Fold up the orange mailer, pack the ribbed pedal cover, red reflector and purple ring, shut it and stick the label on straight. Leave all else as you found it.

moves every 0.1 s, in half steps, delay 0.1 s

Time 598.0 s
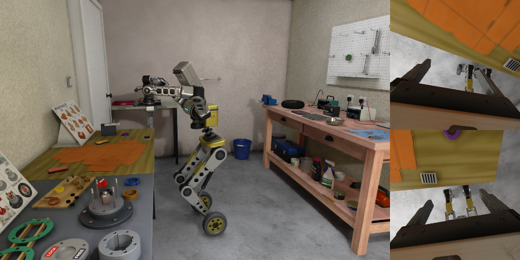C514 R411578728500600500472500596110e425535798 L431588626500600500472500596110e503540629

hold
R500496500 L500496500
R500484500e500484500 L500484500e500484500
R500466500e500466500 L500466500e500466500
R500452500e500456500 L500452500e500454500
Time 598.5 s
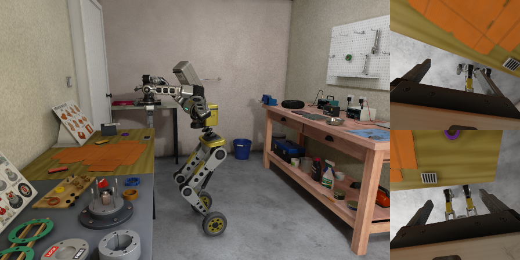C514 R411576728500600500472500596110e425534798 L431586626500600500472500596110e503539629

R500446500e502454498 L500446500e500452502
R500452500e502456498 L500452500e500456502
R500460500e500458500 L500460500e500460500
R500462500e500460500 L500462500e500460500
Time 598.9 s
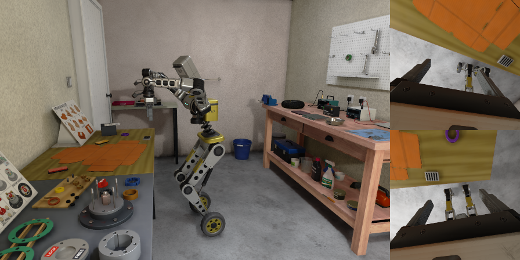C514 R411565728500600500472500596110e425524797 L431575626500600500472500596110e503529629

R500460500e500460500 L500460500e500460500
R500460500e500460500 L500460500e500460500
R500460500e500460500 L500462500e500460500
R500470500e498462502 L500470500e500464498
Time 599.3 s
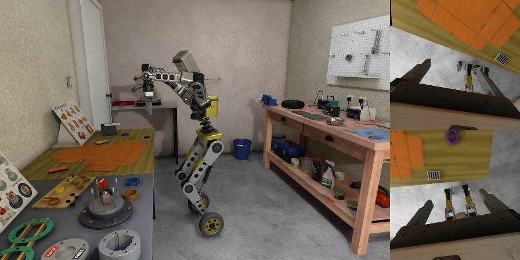C514 R411556728500600500472500596110e425515797 L431566626500600500472500596110e503521629

R500484500e497474503 L500482500e501474496
hold
hold
hold
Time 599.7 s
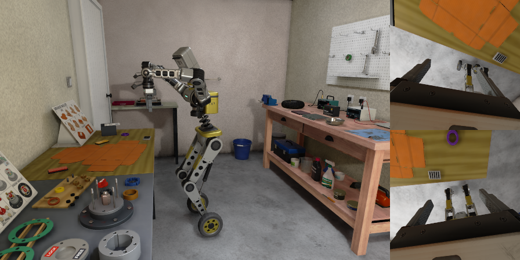C514 R411554728500600500472500596110e424510798 L431564626500600500472500596110e503515628

hold
hold
B500500502
B501500507
B502500513
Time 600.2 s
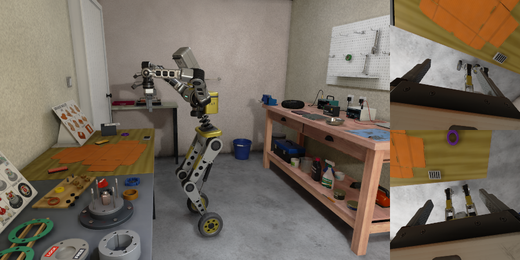C514 R411553727500600500472500596110e424510797 L432563626500600500472500596110e503515629

B504500519
B505500526
L500500498 B506500532
R500500498 B506500538
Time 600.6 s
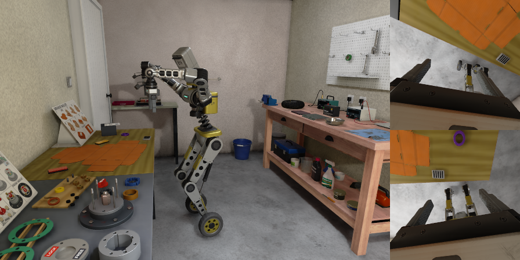C514 R411553720500600500466500594110e420510792 L438563620500600500466500594110e508515628

L502500498 B507500543
B509501548
B510501553
B510501559
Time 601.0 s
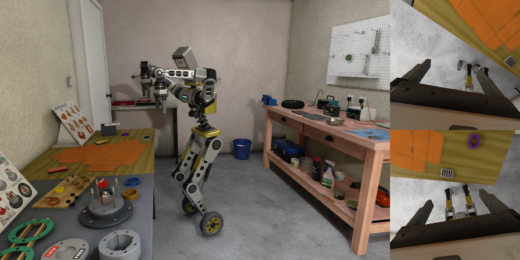C514 R413553706500600500454500589110e413510779 L453563610500600500453500589110e521515627

B511500563
L502500500 B512500567
R500500498 B513501571
B513501575
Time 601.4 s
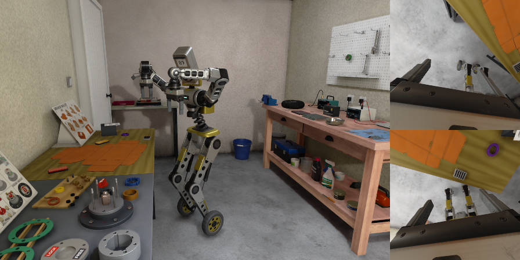C514 R417553686500600500437500578110e404510759 L475563600500600500437500578110e538515630

B513501578
B514501580
B515501582
B515501584
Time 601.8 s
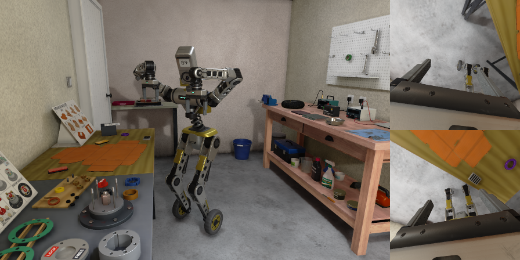C514 R429553664500600500421500561110e399510732 L505563594500600500421500561110e559515637

L502500500 B515501585
B515502586
B515502587
B515501587
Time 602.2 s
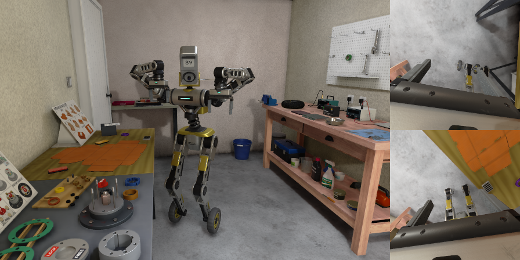C514 R447553643500600500408500539110e400510702 L538563595500600500408500539110e579515650

B515501586
B515501584
B515501583
B514501582
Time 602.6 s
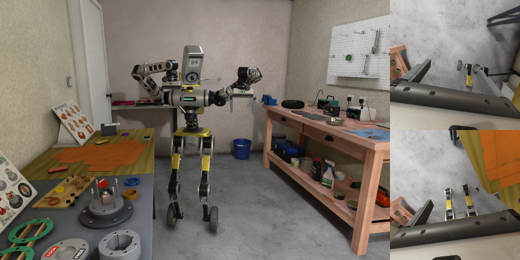C514 R469553628500600500401500515110e409510672 L570563604500600500401500515110e596515669

B514501579
B513501576
B513501573
B512501569
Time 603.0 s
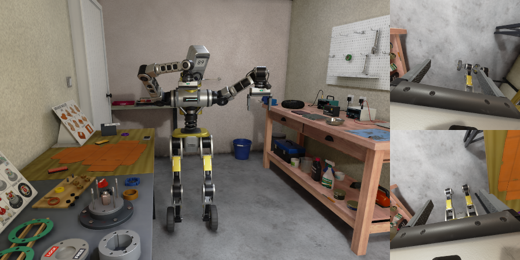C514 R492554619500600500400500491110e424510648 L596563620500600500400500491110e606515689

B511501565
L498500498 B511500561
B510500557
R498500500 B509500551
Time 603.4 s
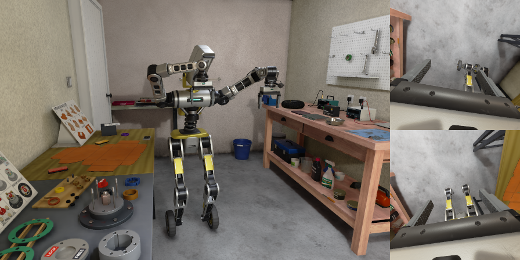C514 R513553617500600500404500472110e441510631 L614563637500600500404500472110e611515707

B508501546
B507501540
B506500535
B505500529
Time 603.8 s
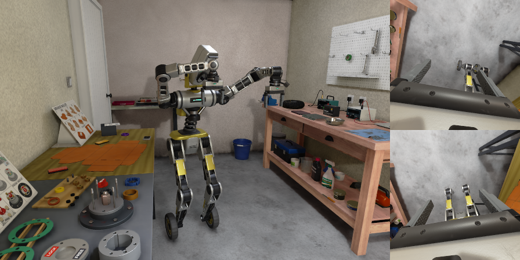C514 R527553617500600500408500460110e454510622 L625563650500600500408500460110e613515720

R498500500 B504500523
B503500516
R498500500 L498500498 B502500510
hold
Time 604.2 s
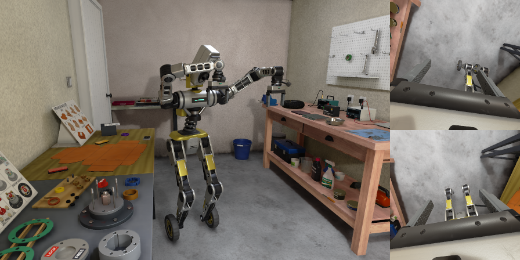C514 R533553618500600500411500454110e462510617 L629563657500600500411500454110e612515727

B505500496
B513500486
B522499475
R501502494 L501502494 B531499465
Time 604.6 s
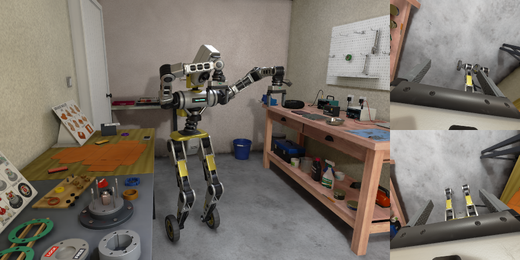C514 R532553614500600500410500456110e461510615 L629563651500600500410500456110e614515723

L499500496 B540498456
R498500498 B548498448
B554497441
B559497434
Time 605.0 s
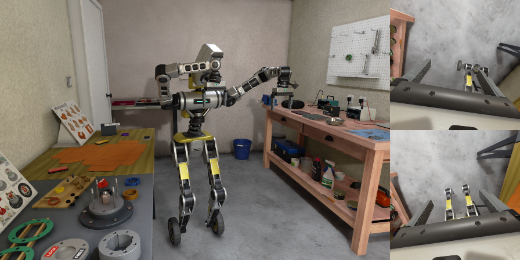C514 R526553593500600500405500469110e456510605 L627563616500600500405500469110e621515693

L498500498 B564496429
B568495425
R498502498 B570495423
B570495422
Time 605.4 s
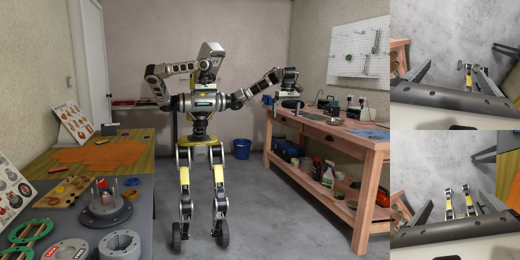C514 R510553563500600500401500490110e445510591 L613563564500600500401500490110e624515642

B569495422
B568495424
B565495428
B561496432
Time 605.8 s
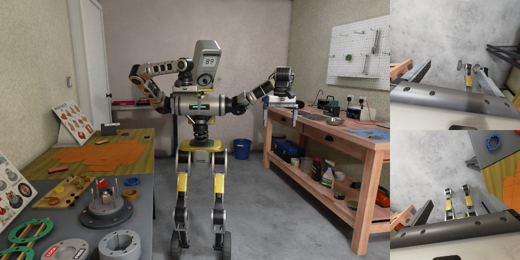C514 R486553536500600500401500513110e429510577 L587563513500600500401500513110e615515586

B556497438
B550498445
B543498453
B534498461
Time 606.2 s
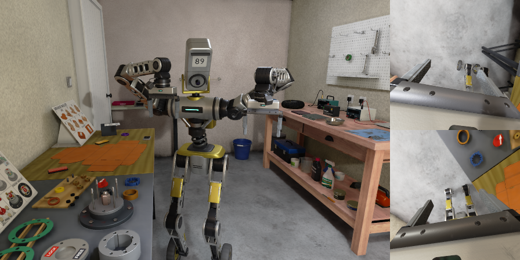C514 R464554518500600500405500530110e414510569 L559564478500600500405500530110e599515543

L501498504 B526499471
L503498505 B517500481
R504498501 B508500491
L504500501 B501500495
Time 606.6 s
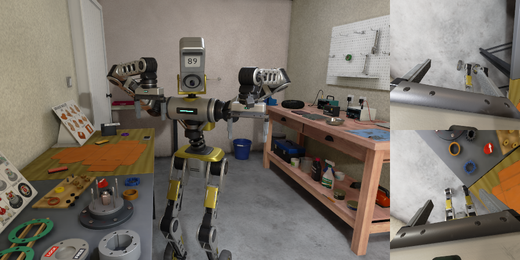C514 R453554512500600500407500538110e407510566 L545563464500600500407500538110e588515523

B498500490
B498500481
B498500472
B497500463
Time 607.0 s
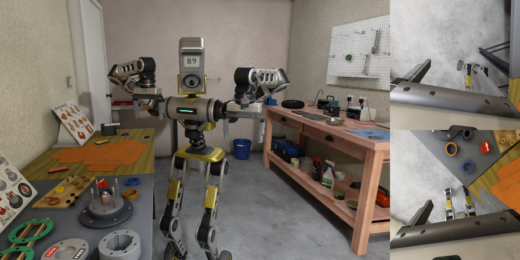C514 R450553515500600500409500541110e406510570 L540563464500600500409500541110e586515521

B496501455
R500500502 L498500502 B496501448
B496500442
B495500435
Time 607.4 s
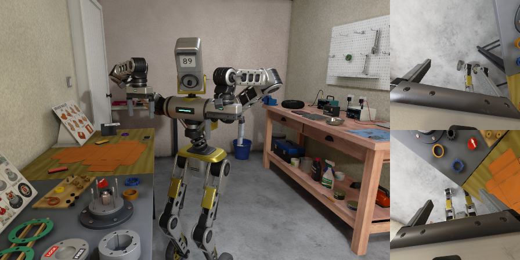C514 R439553524500600500416500554110e403510583 L521563461500600500416500554110e575515512

R498500502 B494500430
L500498500 B493501425
B493501422
L498500500 B493501419
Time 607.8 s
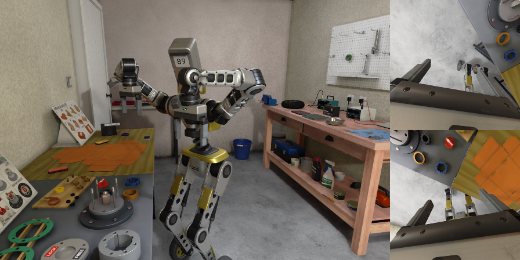C514 R425553541500600500429500570110e402510606 L492563462500600500429500570110e556515500

B493500418
B493500417
B493500417
B493501418
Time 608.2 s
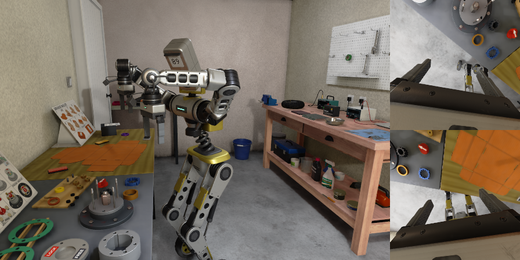C514 R413553567500600500451500587110e410510639 L455563473500600500451500587110e524515491

R500500500 B493501420
B493501423
B494500427
B494500432
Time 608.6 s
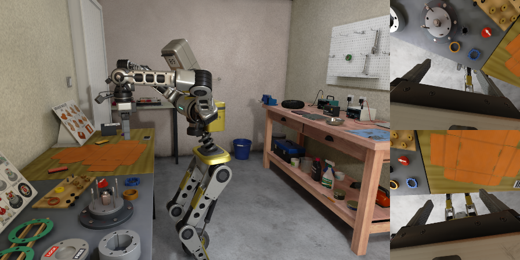C514 R409553588500600500470500595110e419510656 L431563487500600500470500595110e505515491

B495500438
L502500498 B495500444
B496500451
R500500498 B496500458
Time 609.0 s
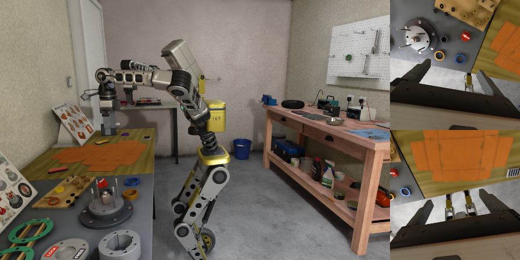C514 R409553607500600500488500599110e432510672 L412563503500600500488500599110e485515494

B497500466
B498500475
L502500498 B499500484
R498500498 B499500493
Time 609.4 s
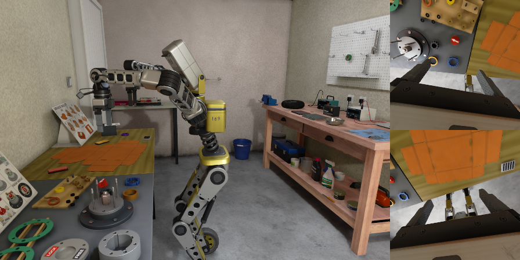C514 R410553616500600500497500600110e440510680 L404563513500600500497500600110e475515497

hold
L500500498
hold
hold
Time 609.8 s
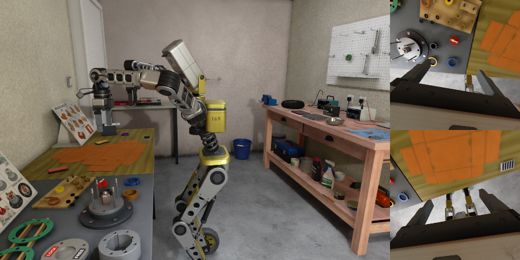C514 R410553616500600500498500600110e441510681 L404563513500600500498500600110e474515497

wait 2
L501502496
L504504493500502500500
L505506485498504500500
L509508477498506500500e511500494
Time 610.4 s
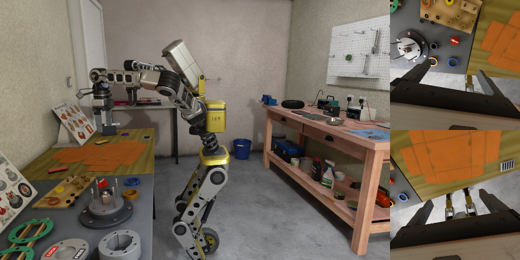C514 R410553616500600500498500600110e441510681 L404564512500600500498500600110e474516497

L512512472498506500500e518500492
L516516467498508500500e521504488
L519522461498510500500e523508487
L522526456498514500500e526510485
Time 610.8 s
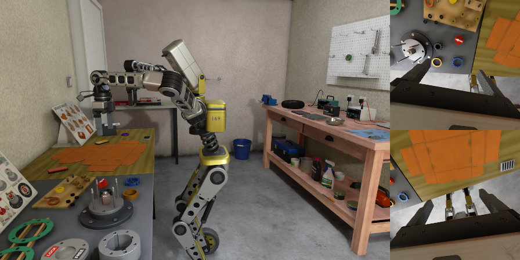C514 R410553616500600500498500600110e441510681 L407566506500600499503501600110e477516495

L524530454498516500500e528514484
L529534453500518498500e531516482
L533542452500520498500e533518481
L535550452500522498500e533522479
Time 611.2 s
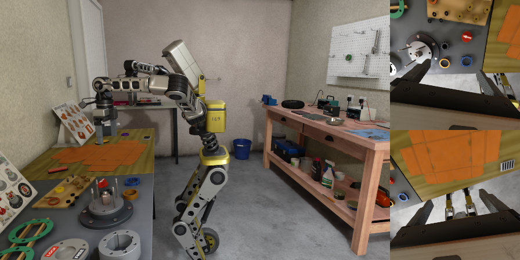C514 R410553616500600500498500600110e441510681 L412573497500600498514502599110e483519491

L534558456502524500500e536530477
L525568462505526505500e536540475
L506580475508528518500e537554471
L477588493511530533500e537570469
